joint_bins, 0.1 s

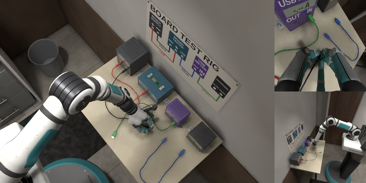R joints -17 65 94 108 -38 74, 615 15 53, 26 -53 -81, -96 -20 -18, 12, tips 0 -14 145, 12 -4 144, 7 10 144, -7 15 146, -13 -8 146. Torso joints 842. Base. Camera 385 -274 1369, 20 33 -92, 85 -53 -1

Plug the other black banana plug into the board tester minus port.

122 119 137 122 130 127 0 128 129 127 126 129 127 127 127 127 128 127 128 129 129 127 128 128 128 128
